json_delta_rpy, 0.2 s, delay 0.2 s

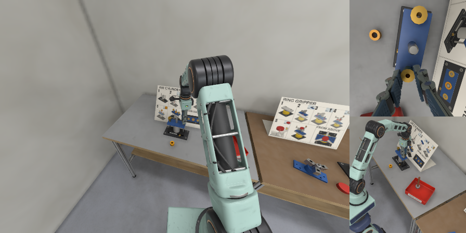R 595 96 161, -1 -1 -100, 98 17 -1, 24. Base. Camera 4 138 717, 75 3 -67, 4 -100 0

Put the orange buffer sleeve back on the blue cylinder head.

{"arm": {"grip": 0.26}}
